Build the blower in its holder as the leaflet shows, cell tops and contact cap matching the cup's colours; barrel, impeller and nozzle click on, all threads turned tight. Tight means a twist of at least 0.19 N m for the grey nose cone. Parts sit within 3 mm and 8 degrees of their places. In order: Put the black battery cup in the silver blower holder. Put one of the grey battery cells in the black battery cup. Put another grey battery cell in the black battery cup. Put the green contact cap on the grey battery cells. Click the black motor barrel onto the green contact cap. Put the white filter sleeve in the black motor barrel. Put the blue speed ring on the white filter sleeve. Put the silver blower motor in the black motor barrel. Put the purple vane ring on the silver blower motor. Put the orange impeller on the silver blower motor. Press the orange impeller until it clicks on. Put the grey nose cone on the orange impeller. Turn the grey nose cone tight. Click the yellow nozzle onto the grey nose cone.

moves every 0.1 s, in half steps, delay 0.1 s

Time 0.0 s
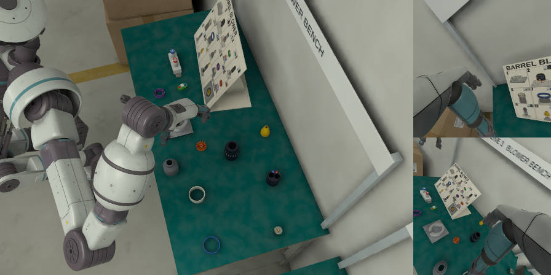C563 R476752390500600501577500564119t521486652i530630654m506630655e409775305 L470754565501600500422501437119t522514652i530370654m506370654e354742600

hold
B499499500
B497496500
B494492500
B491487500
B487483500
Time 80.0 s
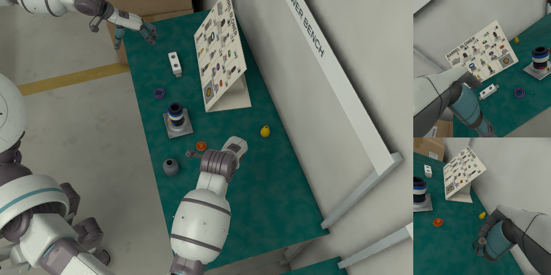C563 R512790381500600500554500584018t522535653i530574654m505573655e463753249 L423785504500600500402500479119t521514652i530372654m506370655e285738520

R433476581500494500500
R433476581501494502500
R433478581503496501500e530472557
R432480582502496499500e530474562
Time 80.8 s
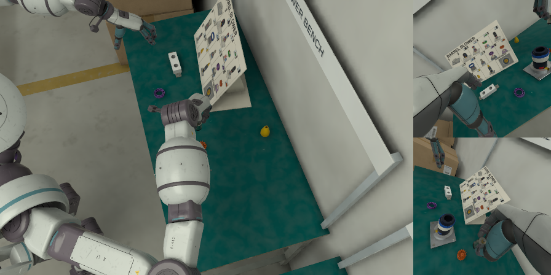C563 R483781416501600500548500588018t522535653i530574654m505573655e476740275 L423785504500600500402500479119t521514652i530372654m506370655e285738520

R432492582e519466585
R432500579502496499500e516472585
R439508572502496499500e513478580
R450518559e510486567
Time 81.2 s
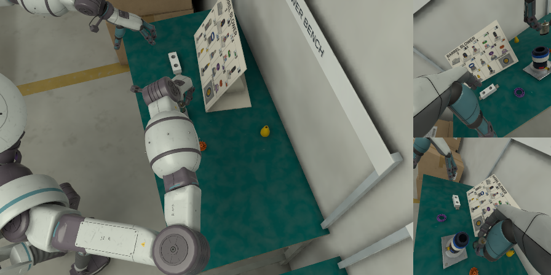C563 R468781433501600500545500589018t522535653i530574654m505573655e480732294 L423785504500600500402500479119t521514652i530372654m506370655e285738520

R469526537501498502500e508502542
R485530517
R498522504
R500510500
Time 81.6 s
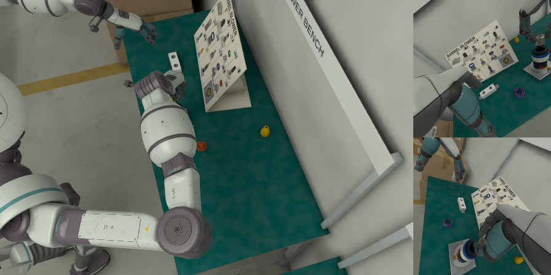C563 R462786440500600500545500590018t522535653i530574654m505573655e482732304 L423785504500600500402500479119t521514652i530372654m506370655e284738520

hold
Rt499513497
R500502500
hold
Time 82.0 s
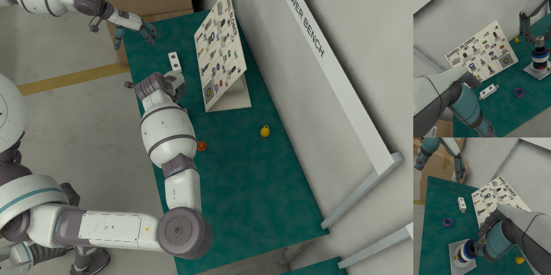C563 R462787440500600500544500590018t522535654i530574654m505573655e482732304 L423785504500600500402500479119t521514652i530372654m506370655e284738520

hold
hold
R497508499498500497500 L509512487500502500500t500499501i500502501m500502500
R496518500496500493500 L519526471t500495501i500505500m500505500
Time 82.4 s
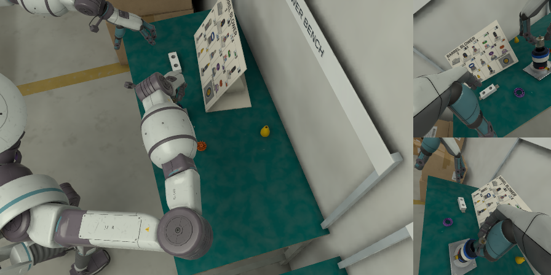C563 R462787440500600500545500590018t521535654i530574654m505573655e482732304 L423785504500600500402500480119t521514652i530372654m506370655e284738520

R497518502 L533542455500504500500t500492501i500509500m500508500
R501512502 L541552445500506500500t500489501i500510500m500510500
R502508499 L544558436500508500500t500488501i500510500m500511500e560504504
R502510499 L543560434500510500500i500510500m500511500e562506503
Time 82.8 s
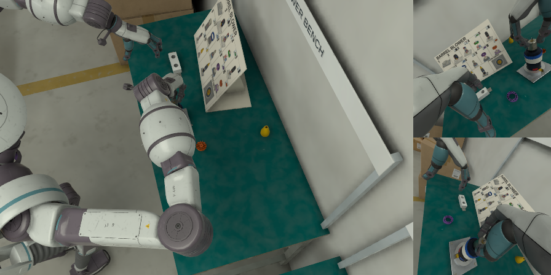C563 R462791440503600498544500590018t521535654i530574654m505573655e482732306 L431795494500600500401500483103t521505653i530383655m506380654e292739521

R500514500 L543564437500510500500i500510500m500511500e562510503
R500518500 L541568442499510498500t500499498i500510500m500511500e560514502
R500520500 L536570448499508498500t500496499i500511500m500511500
R500520500 L530570454499506498500t500492500i500505500m500505500
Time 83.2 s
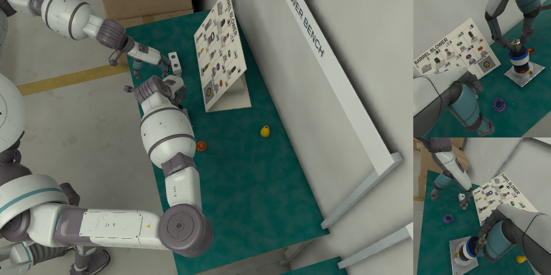C563 R462794440503600498545500590018t521535654i530574654m505573655e483733306 L440809481499600500400499491082t521497654i530396655m506394655e306741521

R500510500 L519558471499504498500t500490500i500504500m500505500
L509544487t500489500m500504500
L501524497502502499500t500496500i500505500
L500510500t500501500i500501500m500501500
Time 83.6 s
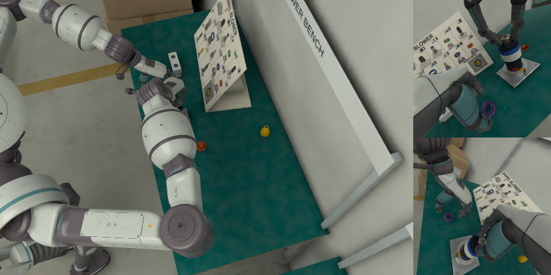C563 R462796440503600498545500590018t521535654i530574654m505573655e483734306 L443820475500600500400500493064t521486653i530401655m506400655e314747522

R500500500 L500502500t500499500m500501500
Li501500500
Lt501487499i500507499m500504499
Lt500499500i500499500m499500500
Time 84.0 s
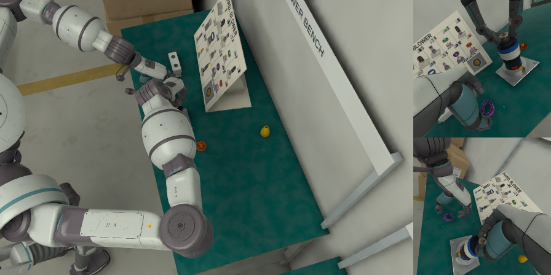C563 R462796440503600498545500590018t521535654i530574654m505573655e483734306 L443821475500600500400500494062t521485653i530403655m506402655e314747522

Lt500499500
Lt500504500m500498500
Rt500510497i500495498m501495498 L500504500t500498500i500503500m500502500e500496500
Rt500503499i500498499m500498499 L500518500t500495500i500505500m500505500e504504500
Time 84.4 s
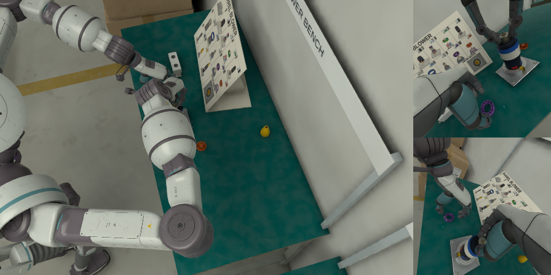C563 R462796440503600498545500590018t521535654i530574654m505573655e483734306 L443821475500600500400500493059t521482653i530402655m506402654e314747522

Rt500499500i500501500m500501500 L501534502i500505500e506512501
L499536503t500495500i500505500m500505500
Ri500501500m500501500 L498530501t500496500i500505500m500505500
Rt500499500i500501500m500501500 L500514500t500496500i500505500m500505500
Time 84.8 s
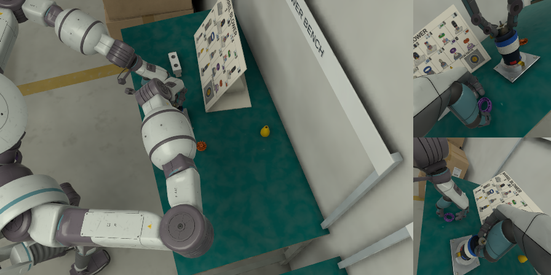C563 R462796440503600498545500590021t521533654i530575654m505575656e483735306 L443827476500600500400500493047t522476653i530408655m506408654e315749522

Rt500497500i500503500m500503500 Lt500496500i500505500m500505500
Rt500494499i500508500m500508499 Lt500496500i500505500m500505500
R500498500t500492499i500511500m500512499 Lt500496500i500505500m500505500
R500482500t500491500i500512500m501513499 L500502500t500501500i500499500m500505500
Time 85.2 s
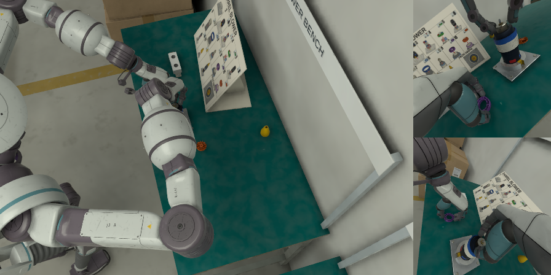C563 R462796440503600498545500590031t521529653i530581654m505580655e483735306 L443828476500600500400500494039t522473654i530414655m506414655e315750522

R500462500t500491500i500511500m501512500 Lt500495499i500503499m500501499
R501446497t500492500i500510500m501510500e495482496 Lt500489498i500506499m500501499
R506442491t500495500e494482490 Lt501486497i500508498m500502498
R519448471t500499500m500503500e492490465 L500498500t501490498i500506499m500503499
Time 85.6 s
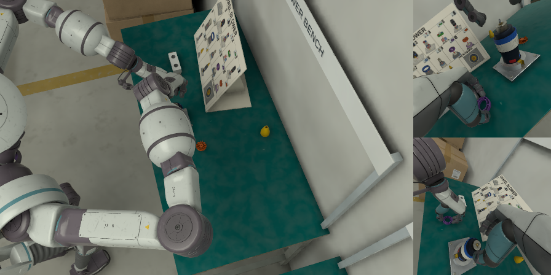C563 R462787440503600498544500590055t521519653i530595654m506595655e482732305 L443828476500600500400500494037t521472653i530415655m505414654e315750522

R533456448e489500438 L500492500t501490498i500507498m500504499
R546468428e486512419 L502470499t501489498i500508498m501505499
R550480415501502502500t500501500e482522409 L504446495
R554492410e479530404 L507420488t500493499i500505500
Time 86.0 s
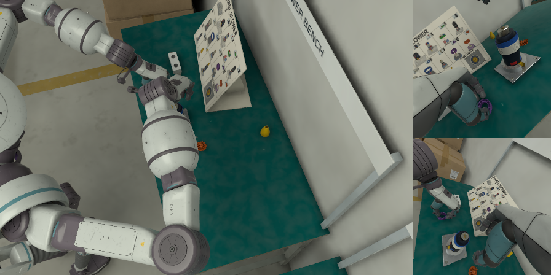C563 R470779428503600499545500590057t521519653i530596654m506596655e480731293 L444824476500600500400500493023t522463652i530421653m506418653e315749522

R557498411499502503500e475532406 L511402481t500495499i500503500m500502500
R555504412e474536415 L518396469498502501500t499505502i500497502m499500501
R544504429 L519420466t499503502i500499501m499502501
R522502464 L511460481t499502502i500501501m500503501
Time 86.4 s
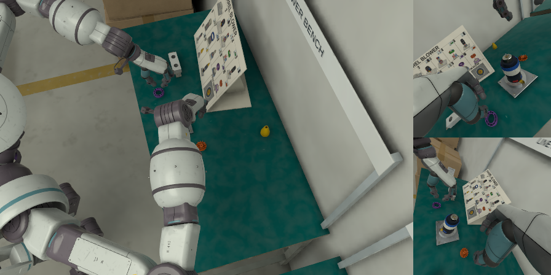C563 R481779409501600499546500589057t521519653i530596654m506596655e475739273 L446804470500600500400500494020t522461652i530422654m506419654e316740520

L503492498t500497501i500504501m500504501
Lt500496500i500504500m500505500
R499500503500500500500 Lt500495500i500505500m500505500
L499500498t500495500i500506500m500506500
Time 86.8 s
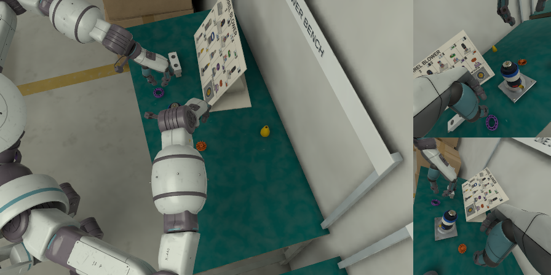C563 R483779407501600499545500589057t521519653i530596654m506596655e473740269 L447802470500600500400500494014t522460653i530425655m506424655e318737519

Lt500496500i500505500m500505500
Lt500496500i500506500m500505500
Lt500496500i500506500m500506500
Lt500498500i500503500m500502500
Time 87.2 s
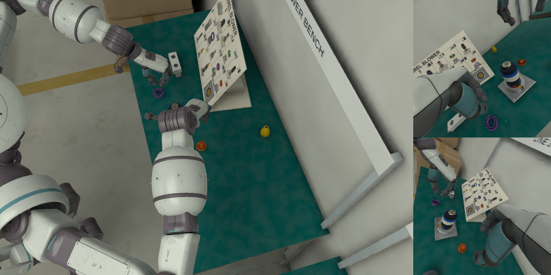C563 R483779406501600499545500589057t521519653i530596654m506596655e473741269 L447801469500600500400500494003t522455653i530432655m506431655e318737519

R507502488 L495510508t500504500i500493500m500494500
R516504473 L489526519t500509500i500485501m500489500
R529508453 L483552530500498500500t500511500i500484500m500487500
R542512435 L479574535t500512500i500488499m500488500e473536510
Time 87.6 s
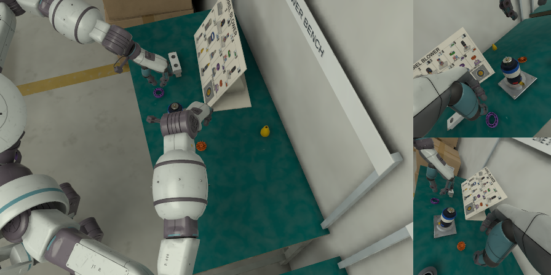C563 R485779403501600499545500589057t521519653i530596654m506596655e472742266 L445805472500600500400500494014t522459653i530424656m506425655e316739520

R548514424501502502500 L484578527500498500500t500512500i500490499m500489500e484534508
R552516419 L493560514t500512500i500490500m500489500e493526504
R551514420498502501500 L498536504t500511500i500489500m500489500
R547516422498502501500 L499518498t500511500i500489500m500489500
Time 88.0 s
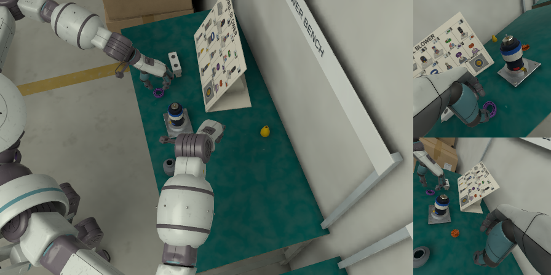C563 R496782387500600500546500589057t521519653i530596654m506596655e465748253 L443819477500600500400500493042t522473653i530411655m506410655e313746522

R540512436 L500506500
R529508453 L500502500
R516504473
hold
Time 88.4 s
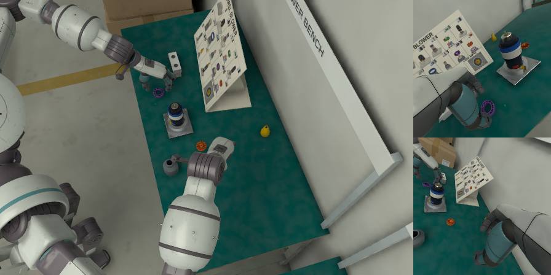C563 R503784374500600500547500588057t521519653i530596654m506596655e459753244 L443821477500600500400500493059t521482653i530402655m506401655e313747522

hold
R501500502 L500504500t500498500m500501500
L500518500t500495500i500504500m500504500
L500534500t500494500i500505500m500505500
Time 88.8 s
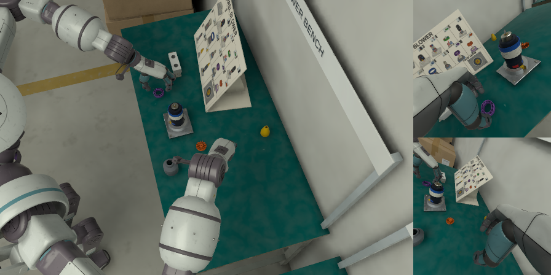C563 R504785374500600500547500588057t521519653i530596654m506596655e458754244 L443822477500600500400500493059t522481653i530402655m506402655e313747522

L500536500i500505500m500505500
L500530500t500496500i500505500m500505500
L500516500t500496500i500505500m500505500
Li500505500m500505500
